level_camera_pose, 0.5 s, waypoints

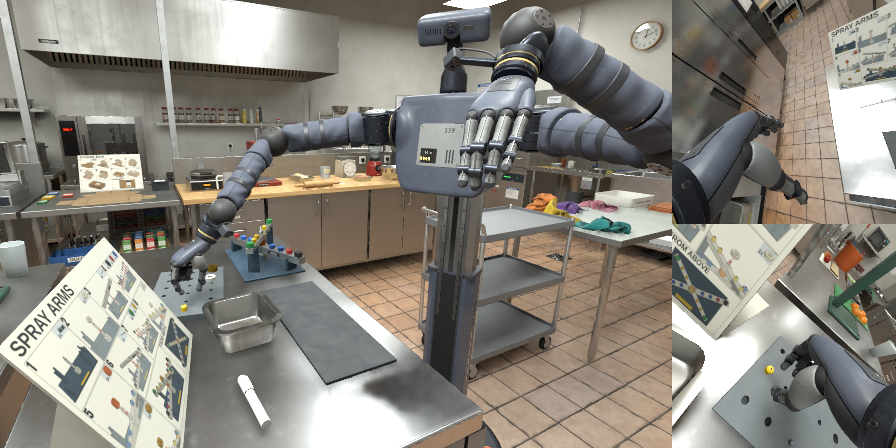R -387 421 898, 1 100 0, -87 0 -50, 15, tips 15 25 124, 15 69 125, 6 43 74, -10 40 66, -21 39 60. L 205 65 517, 0 100 0, 60 0 80, 96, tips 15 12 123, 21 -106 124, 4 -106 125, -13 -107 122, -28 -104 102. Base. Camera 1392, 0 26 97, 100 -1 0
R403605474501600500413500450015t500500500i500500500m500500500r500500500l500500500 L551516379500600500560500580096t500500500i500500500m500500500r500500500l500500500 B500500500

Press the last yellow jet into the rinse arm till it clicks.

R400613470500600500413500450015i499499500
